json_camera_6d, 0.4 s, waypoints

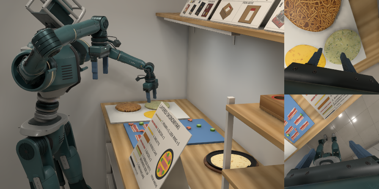R -175 -89 1564, 0 97 26, -25 25 -93, 110. L 62 27 2373, 9 92 39, 55 -37 75, 59. Base. Camera 711, 0 -97 -25
{"right": {"position": [-0.175, -0.089, 1.564], "rotation": [0.967, 0.066, -0.245, -0.254, 0.248, -0.935], "gripper": 0.110}, "left": {"position": [0.062, 0.027, 2.373], "rotation": [-0.828, -0.147, 0.542, 0.554, -0.369, 0.746], "gripper": 0.059}, "base": [0.000, 0.000, 0.000]}

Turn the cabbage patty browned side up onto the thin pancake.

{"right": {"position": [-0.175, -0.088, 1.564], "rotation": [0.967, 0.067, -0.245, -0.254, 0.248, -0.935], "gripper": 0.110}, "left": {"position": [0.064, 0.073, 2.382], "rotation": [-0.828, -0.147, 0.541, 0.553, -0.370, 0.746], "gripper": 0.059}, "base": [0.000, 0.000, 0.000]}
